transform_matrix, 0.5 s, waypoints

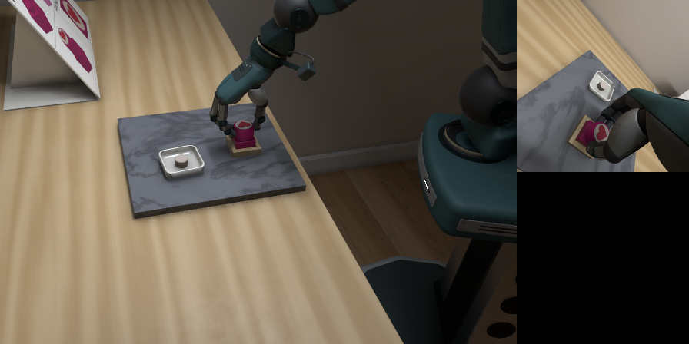R 508 93 64, -13 -13 -98, 94 31 -17, 31, tips 15 24 124, 21 70 125, 4 70 124. Camera 418 901 628, 5 -77 -64, -99 -11 5
matrix: -0.328 0.935 -0.134 0.508 0.941 0.312 -0.128 0.093 -0.078 -0.168 -0.983 0.064; gripper: 0.031; thumb: 0.015 0.024 0.124; index: 0.021 0.070 0.125; middle: 0.004 0.070 0.124

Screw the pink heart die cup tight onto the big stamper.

matrix: 0.453 0.891 0.033 0.509 0.806 -0.426 0.411 0.089 0.380 -0.160 -0.911 0.062; gripper: 0.017; thumb: 0.017 0.037 0.121; index: 0.020 0.061 0.123; middle: 0.004 0.066 0.124
